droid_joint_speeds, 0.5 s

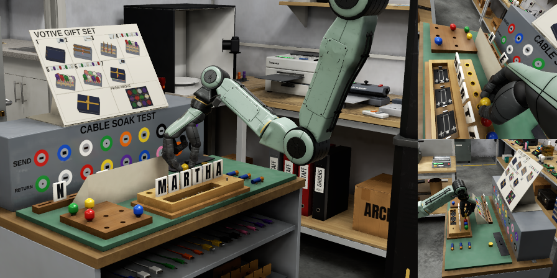R joints 9 12 108 25 -102 -33, 558 24 102, -18 1 -98, 80 58 -14, 15, tips 20 40 149, 31 73 150, 8 75 150, -13 52 67. Torso joints 727. Base. Camera -462 1568 627, 51 -83 -24, -85 -52 1

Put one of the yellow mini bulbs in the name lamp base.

[0.05, -0.05, -0.02, 0.09, 0.09, -0.04, 1.00, 0.000, 0.000, 0.000, 0.000, 0.000, 0.000, 0.000, 0.000, 0.000, 0.000, 0.000, 0.000, 0.000, 0.000, 0.000, 0.000]
